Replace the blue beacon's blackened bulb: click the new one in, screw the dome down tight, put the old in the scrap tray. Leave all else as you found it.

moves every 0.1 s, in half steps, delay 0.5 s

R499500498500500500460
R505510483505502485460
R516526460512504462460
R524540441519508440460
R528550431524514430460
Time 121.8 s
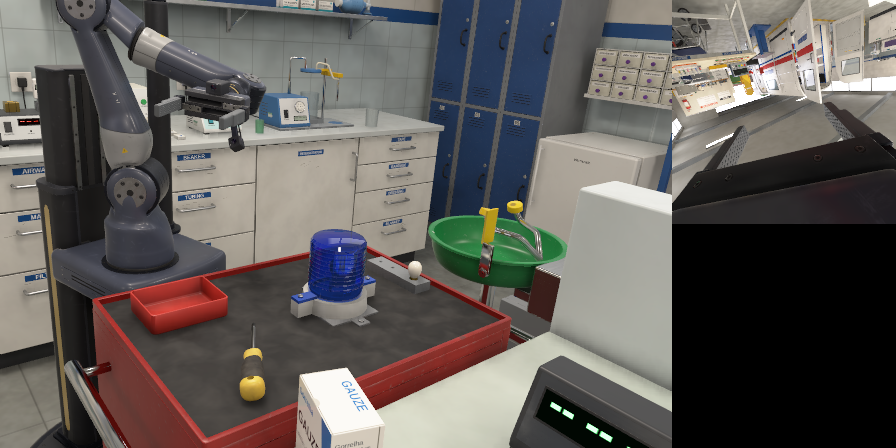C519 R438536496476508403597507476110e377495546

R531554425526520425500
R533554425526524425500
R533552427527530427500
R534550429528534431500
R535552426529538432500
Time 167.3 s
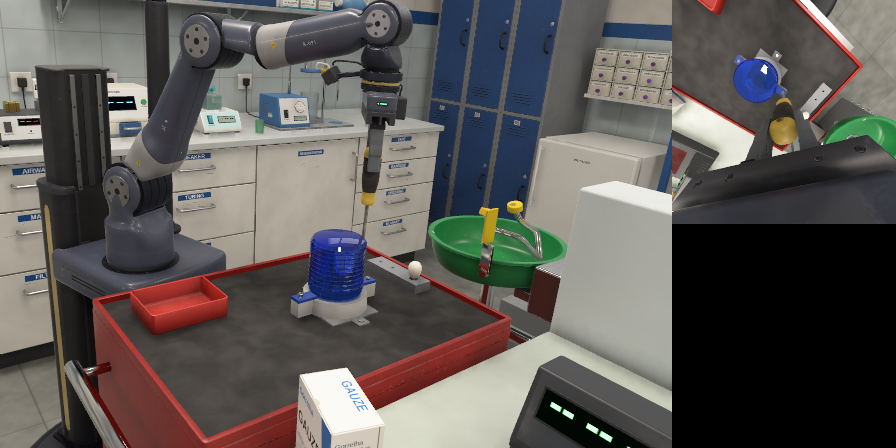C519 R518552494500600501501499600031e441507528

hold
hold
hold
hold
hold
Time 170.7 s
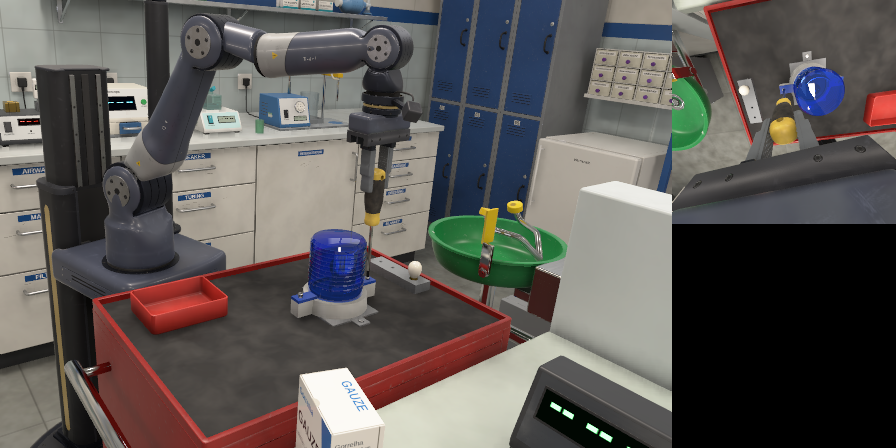C519 R519561493501600501441501419031e441507527

R502502493500386500500
R502502495499386498500
R501502497499394498500
R501494497499434498500
R499486498500484500500
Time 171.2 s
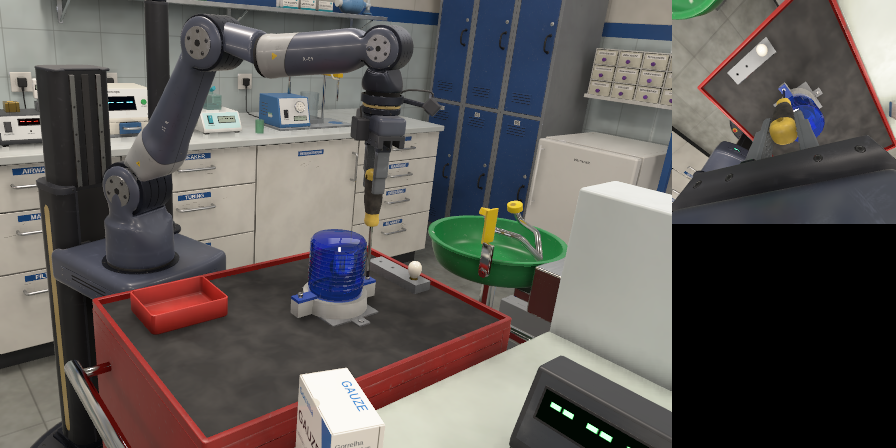C519 R518561492501600501534500406031e441507527

R496486499498544501500
R494494502498590501500
R493498505500610500500
R493498505500614500500
R495498504500612500500
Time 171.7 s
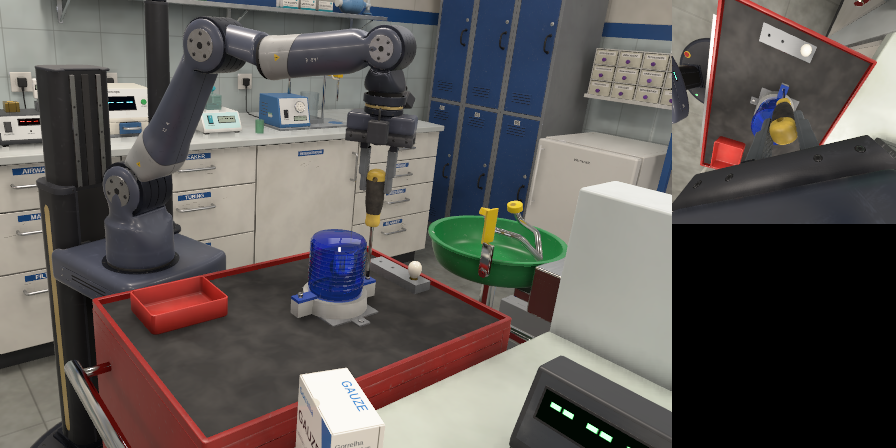C519 R519561491500600501598500481031e443508526

R497498503500614500500
R497498503500614500500
R498496505499614503500
R499496504499612503500
R499498504500614500500
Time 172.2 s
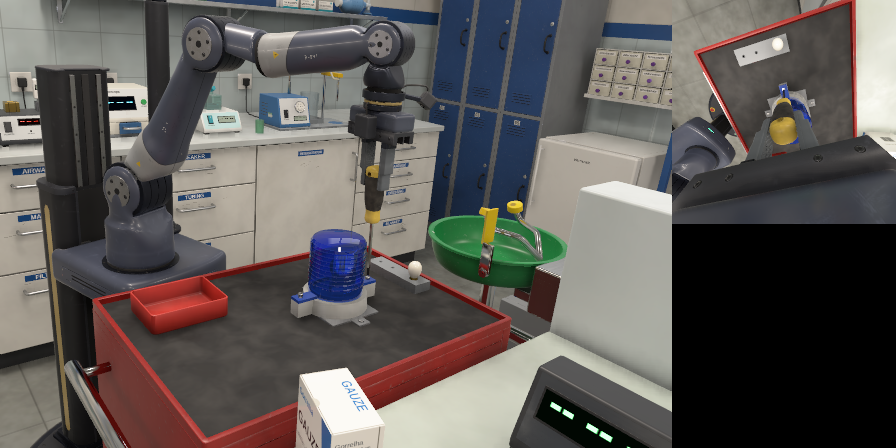C519 R518559492500600500558500418031e442508527

R499498504500614500500
R501498504500614500500
R503500501498614501500
R503498501498612501500
R502498499500614500500
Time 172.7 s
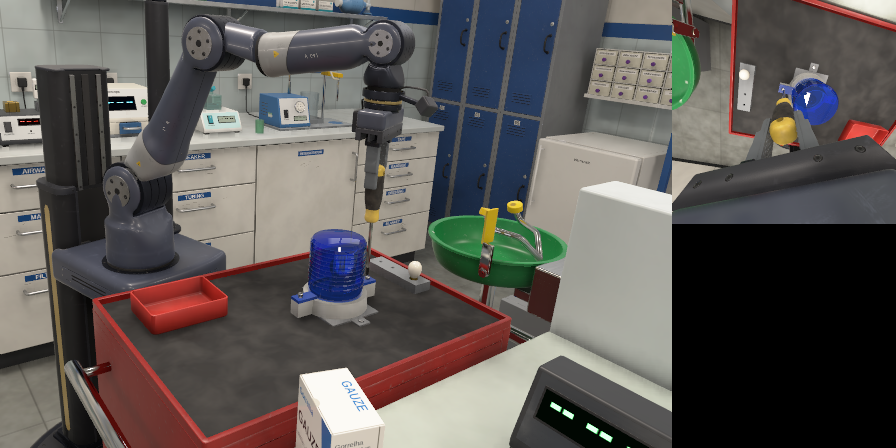C519 R519559493500600500455500411031e442508527

R502498499500614500500
R501498497500614500500
R501498497498614501500
R501498496498614501500
R501498496500614500500
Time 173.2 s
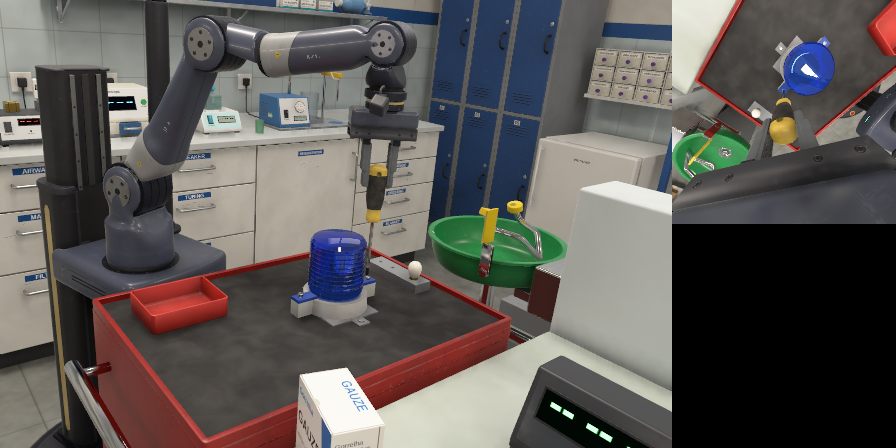C519 R520559494500600500400500497031e442508527

R498498494500614500500
R496500495500608500500
R497506497500568500500
R497512499
R498510501
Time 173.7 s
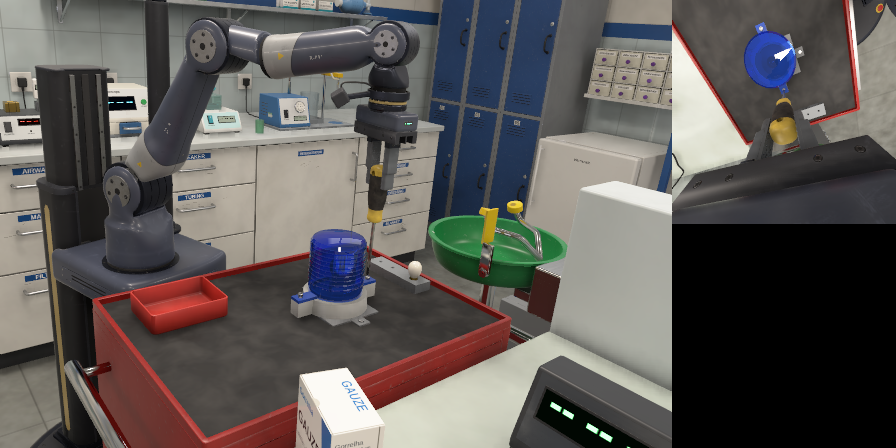C519 R521559493500600500450500587031e444509527

R498502501500500500500
hold
hold
R499504503500452500500
R498504505500404500500
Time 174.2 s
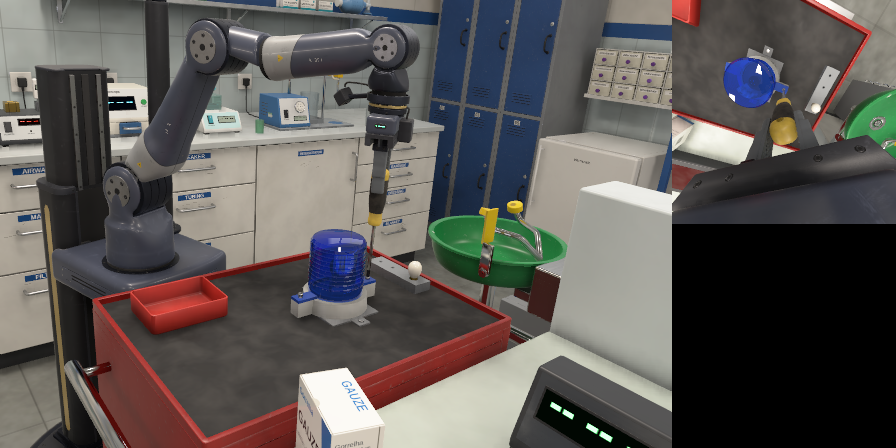C519 R521560492501600500521499598031e444509526

R498504505500386500500
R495504504502382499500
R494504502502382499500
R492504503500386500500
R492504503500386500500
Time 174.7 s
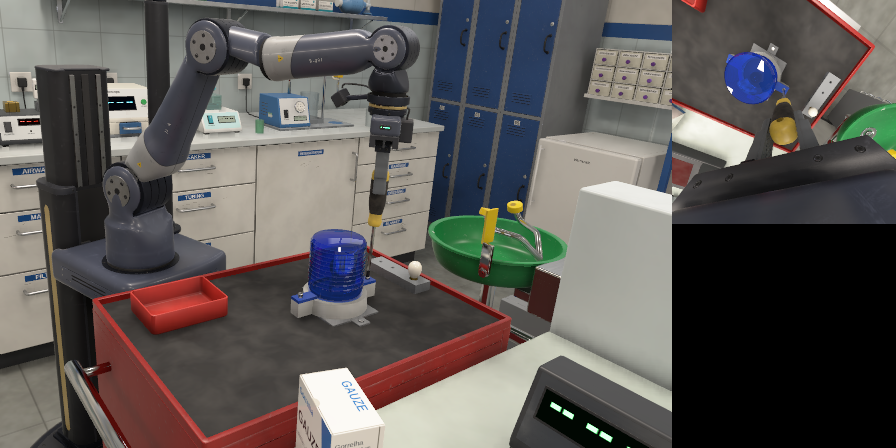C519 R521561493501600500498500600031e444509526

R494504500500384500500
R493504498500384500500
R493504498500384500500
R492504496500384500500
R492504496500384500500
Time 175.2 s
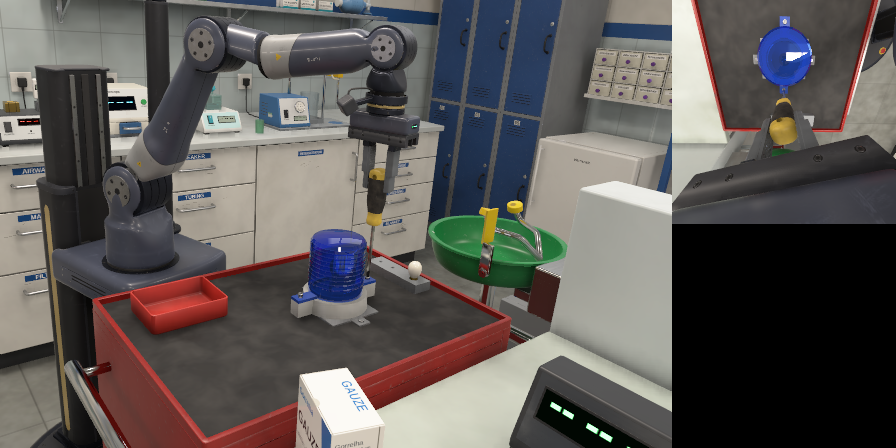C519 R520561494501600500411501545031e443508527

R494504496500384500500
R494504496498384501500
R495504493497384499500
R495504493499384498500
R499504492500382500500
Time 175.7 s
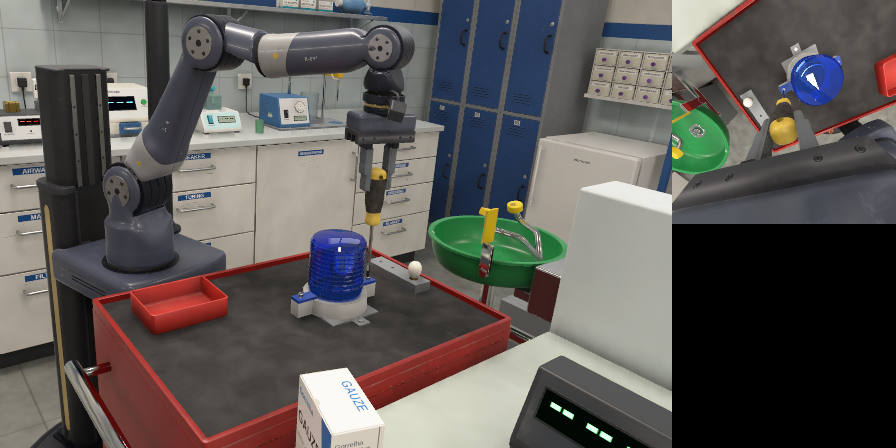C519 R519561494501600501418501442031e442507527

R500504494498382501500
R501504496499386498500
R501504496499386498500
R502504495499384498500
R503502497499390498500
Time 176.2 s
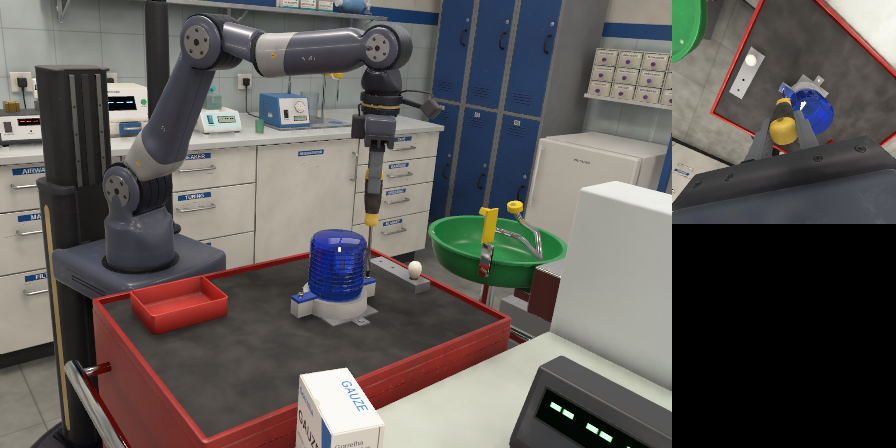C519 R518561493501600501501501400031e441507527

R501496497499432498500
R499488498500484500500
R497486499500542500500
R494494502498590501500
R492498503498610501500
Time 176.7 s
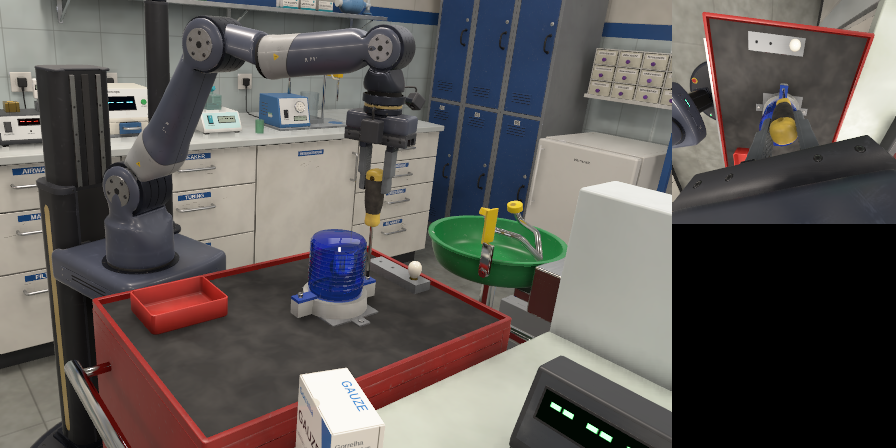C519 R519561491500600500593500464031e442508526

R493498505500612500500
R495498504500614500500
R495498504500614500500
R498498505500614500500
R498498505501614502500
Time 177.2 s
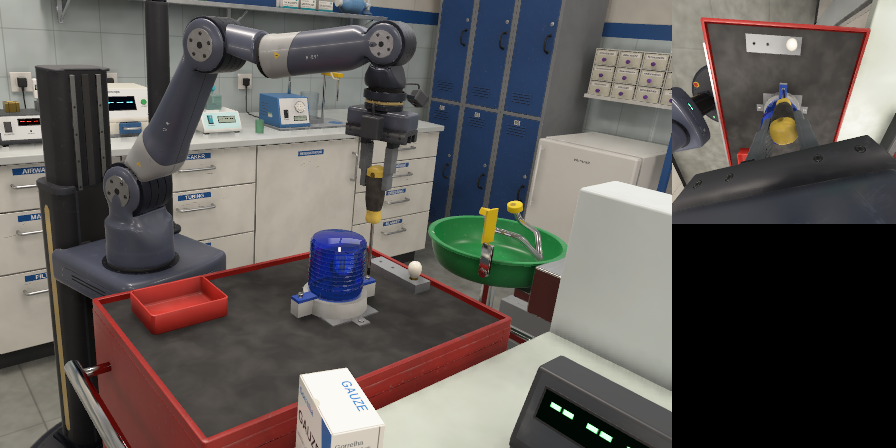C519 R519559491500600500580500441031e442508526

R499498504501614502500
R501498504498614501500
R501498504498612501500
R501498504500614500500
R501498502500614500500
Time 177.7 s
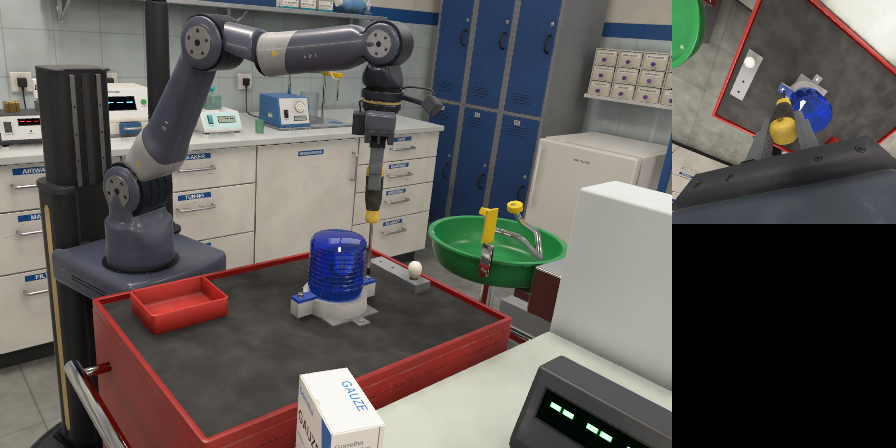C519 R518559493501600500486500401031e441507527

R503498501500612500500
R502498499500614500500
R502498499498616501500
R501498497498614501500
R501498497500614500500
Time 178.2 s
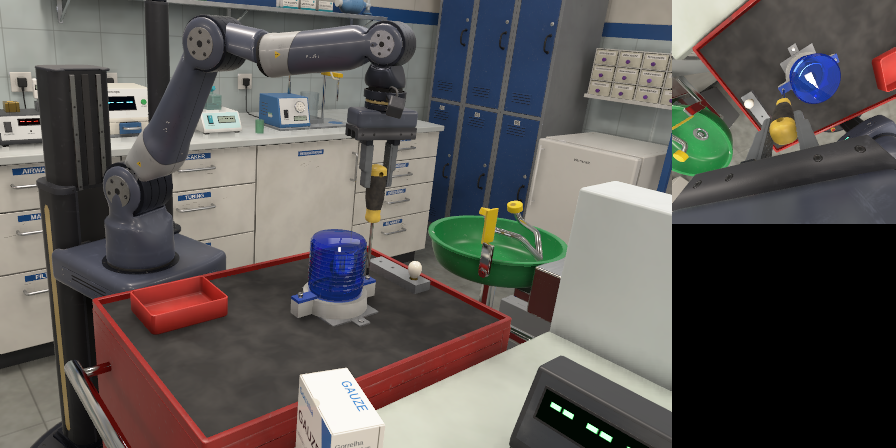C519 R519559494500600500410500456031e442508527

R501498496500616500500
R501498496500616500500
R498498494498614501500
R496498495498606501500
R497506497500566500500
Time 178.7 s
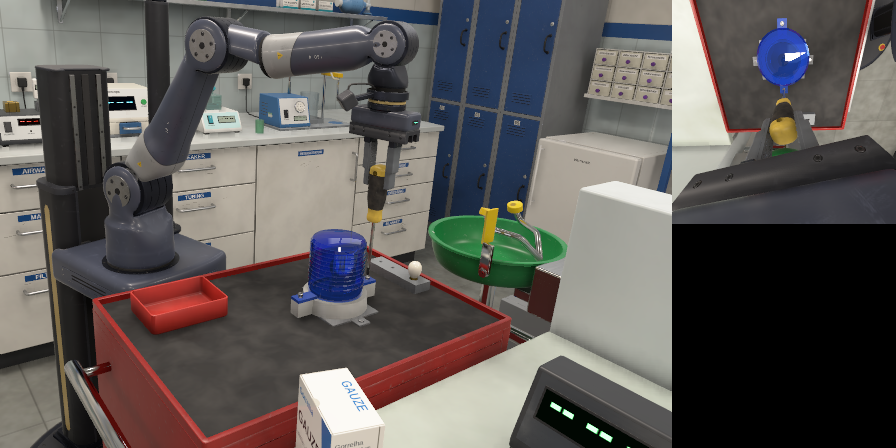C519 R520559493500600500425500566031e443508527

R497514499
R498510501
R498504501500500500500
hold
hold
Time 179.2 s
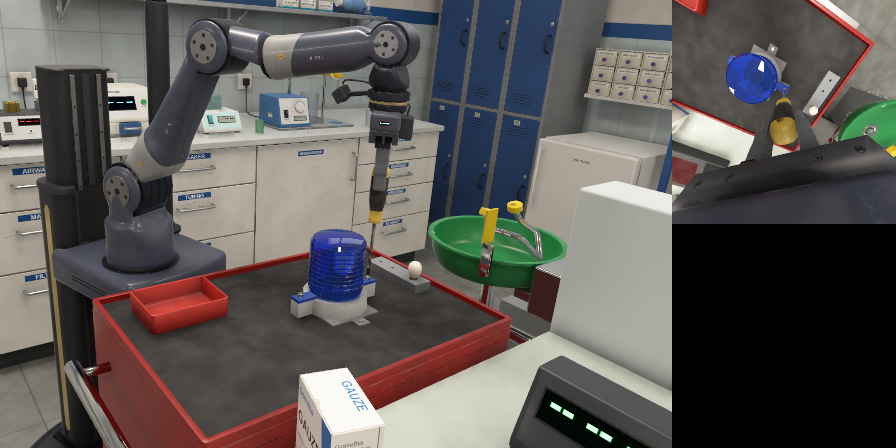C519 R521559492501600500516500599031e444509527

R499504503500452500500
R498504505500404500500
R498504505500384500500
R495504504502384499500
R494504502502382499500
R492504503500384500500
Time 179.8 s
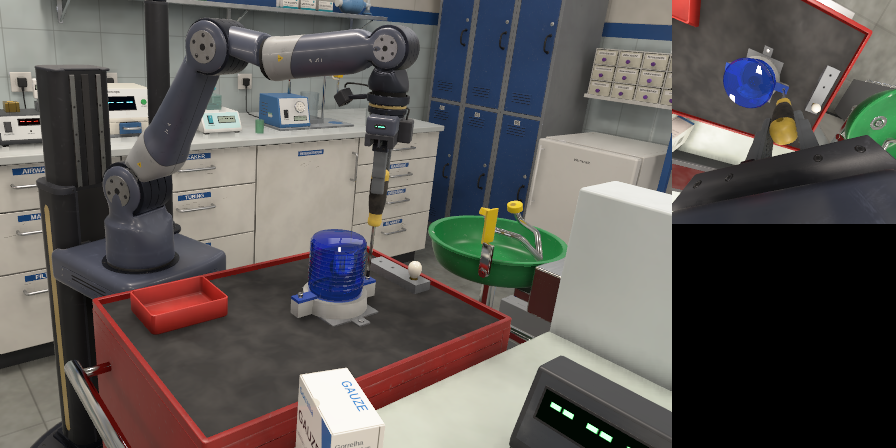C519 R521561492501600500521500598031e444509526

R492504503500384500500
R494504500500384500500
R493504498500384500500
R493504498500384500500
R492504496500384500500
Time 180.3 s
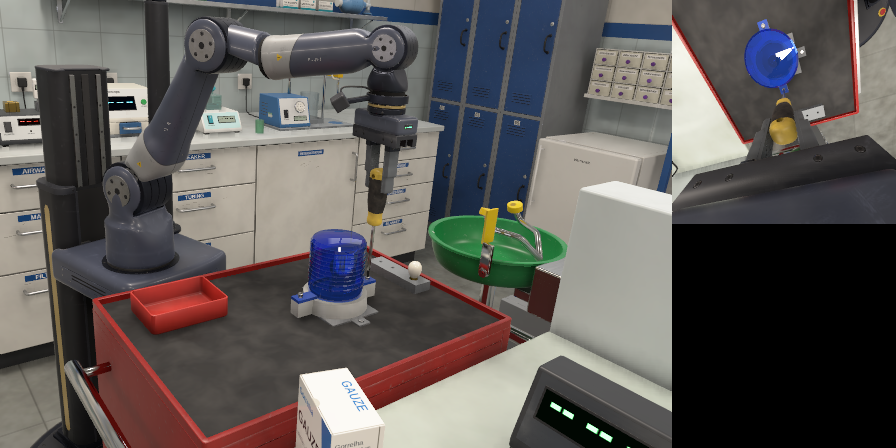C519 R520561493501600500429501571031e443508527

R492504496498384501500
R494504496498384501500
R494504494498382501500
R495504493500384500500
R497504492499384498500
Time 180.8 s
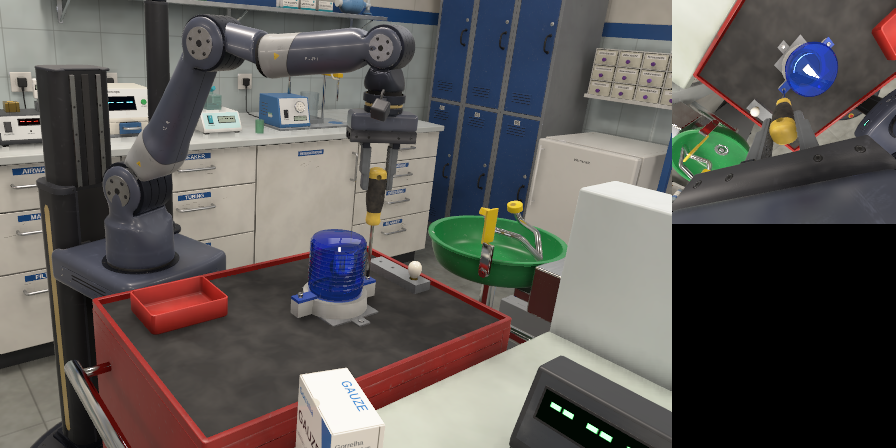C519 R519561494501600501404501471031e442507527

R498504494497384499500
R500504494497384499500
R502504493499384498500
R502504493499384498500
R502504495499384498500
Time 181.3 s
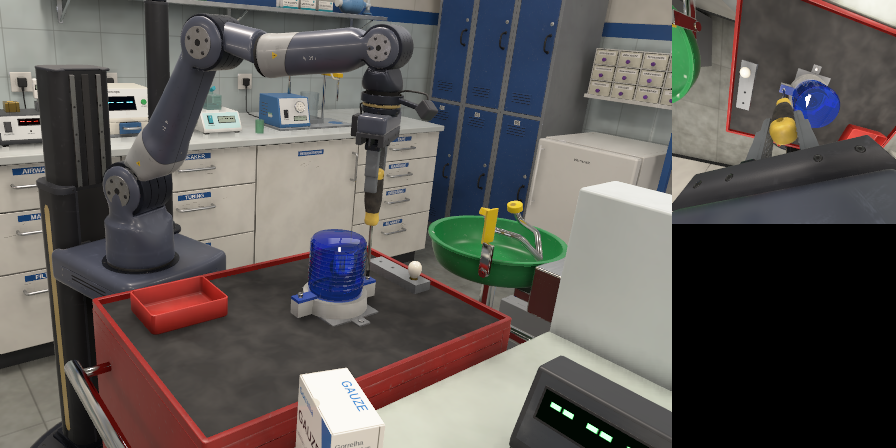C519 R518560493501600501480501402031e441507527

R503502497499392498500
R501496497499432498500
R499488498499480498500
R496486501497542499500
R494492502498590501500
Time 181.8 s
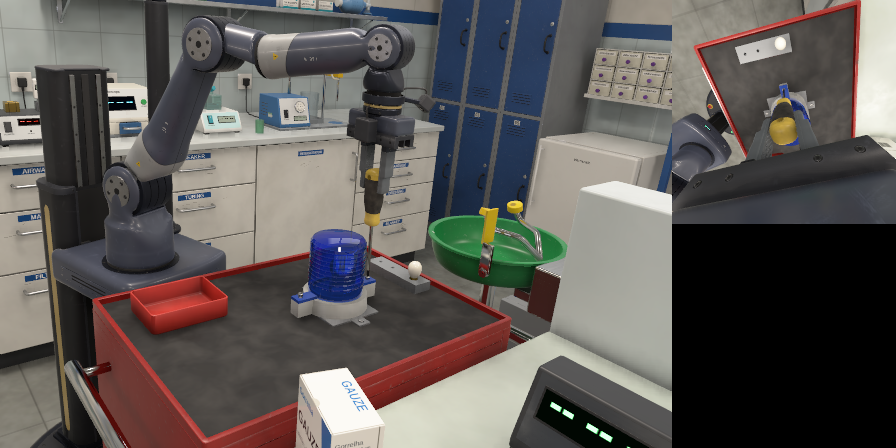C519 R519560492500600501577500436031e442508526

R494498502501610502500
R494500502501614502500
R493498505500612500500
R496498506500614500500
R498498505500614500500
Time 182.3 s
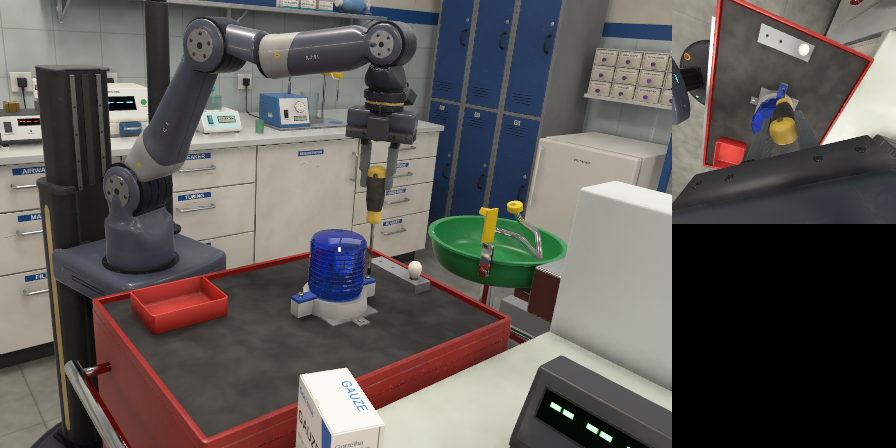C519 R519559491501600500595499468031e442508526

R498498505498616501500
R498496505498616501500
R499498504500614500500
R501498504500614500500
R503498503500614500500
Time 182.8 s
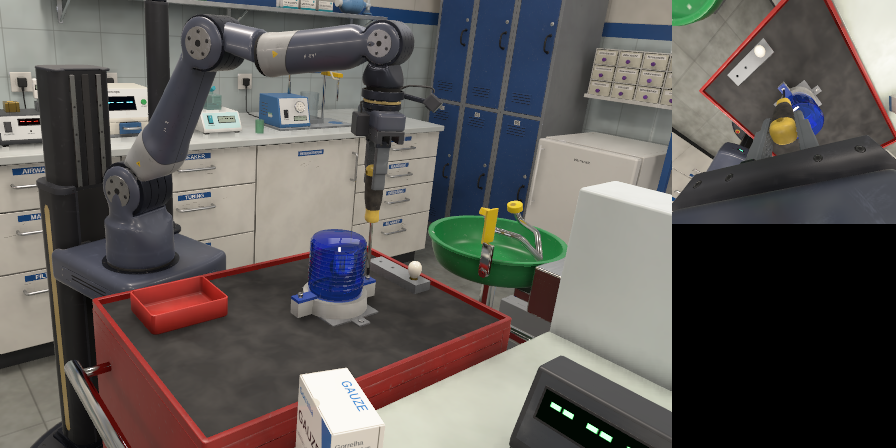C519 R518559492500600500529500404031e442507527

R503498501500616500500
R503498501500614500500
R502498499500614500500
R502498499500614500500
R501498497501616502500
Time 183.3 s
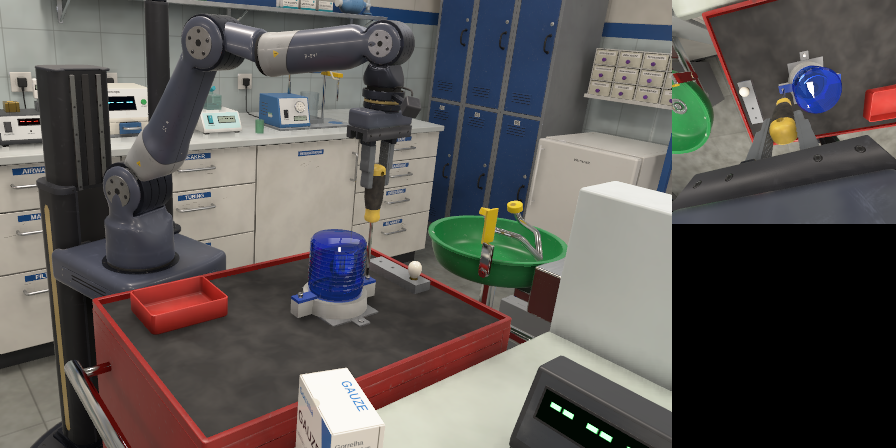C519 R519559493500600500430500429031e442507528

R501498497499612503500
R501500496498614501500
R499498496498614501500
R498496494500612500500
R498500494500606500500
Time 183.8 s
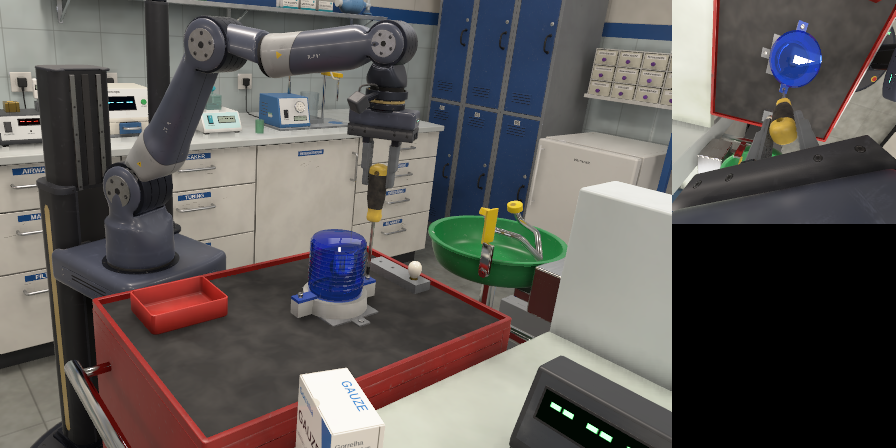C519 R520559494501600500408501540031e443508527

R497508497500566500500
R496514499
hold
R498504501500500500500
hold
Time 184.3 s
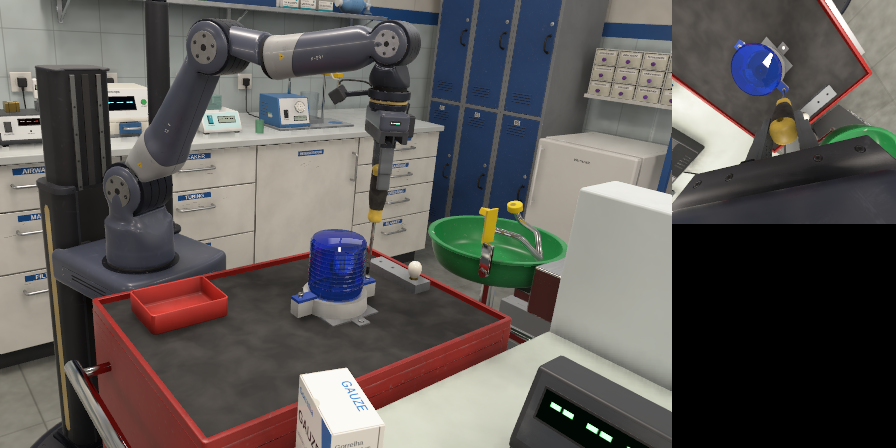C519 R521559493500600500491500600031e444509526

hold
R499504503500452500500
R498504505500404500500
R498504505500386500500
R495504504500384500500
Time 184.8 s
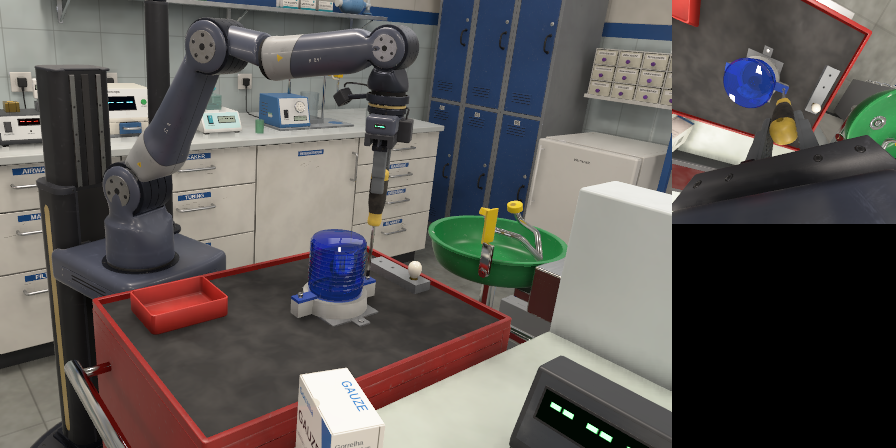C519 R521560492501600500521500598031e443509526

R494504502500386500500
R494504502500384500500
R494504500500384500500
R494504500500384500500
R493504498500382500500
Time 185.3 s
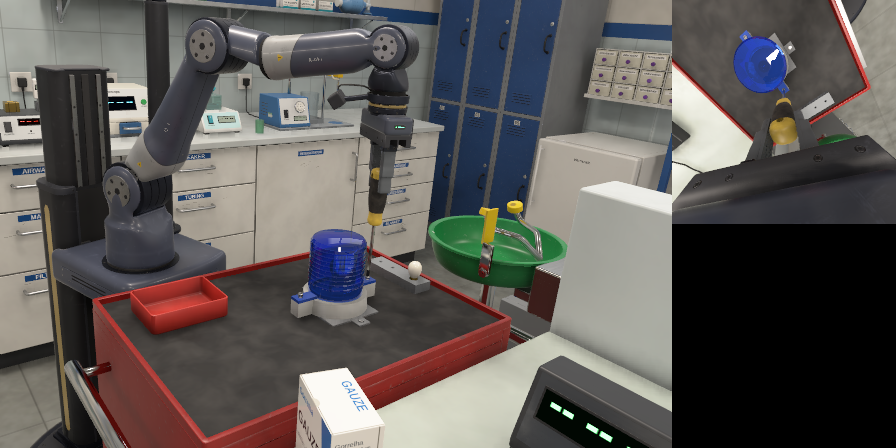C519 R521560493501600500455500589031e443509527

R493504498500384500500
R492504496500386500500
R492504496500386500500
R494504496498384501500
R494504496498382501500
